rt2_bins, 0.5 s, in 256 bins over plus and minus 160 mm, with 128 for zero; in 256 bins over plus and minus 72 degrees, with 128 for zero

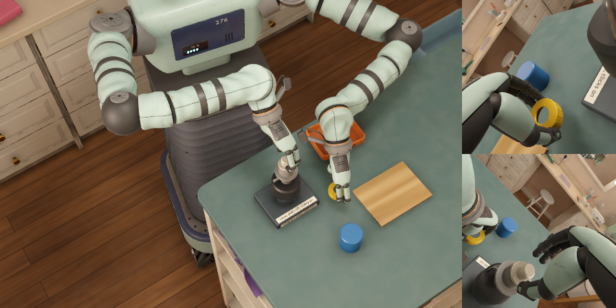R 473 56 215, 0 0 -100, 99 17 0, 39, tips 13 13 105, 18 65 105, 3 65 105. L 521 173 60, 0 0 -100, -99 11 0, 40, tips 13 -13 104, 17 -66 106, 3 -66 105. Camera 1239 -251 1565, -52 12 -85, 34 94 -7

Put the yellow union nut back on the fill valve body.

0 125 107 120 161 134 129 0 128 111 127 128 145 127 128 145 128 123 116 190 128 128 163 176 128 128 128 128 128 128 128 128 128
